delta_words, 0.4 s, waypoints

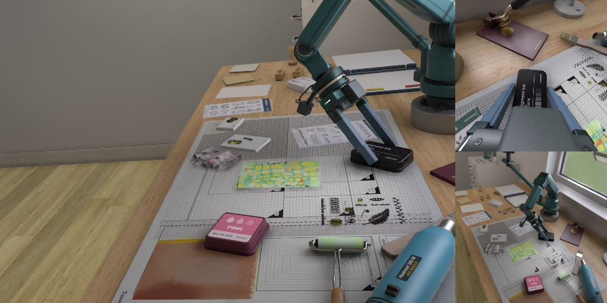R 241 381 798, 48 76 -44, -68 0 -74, 68. Camera 412, -5 40 91, 99 12 0

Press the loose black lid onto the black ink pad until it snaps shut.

R down 1 cw 1 close 10
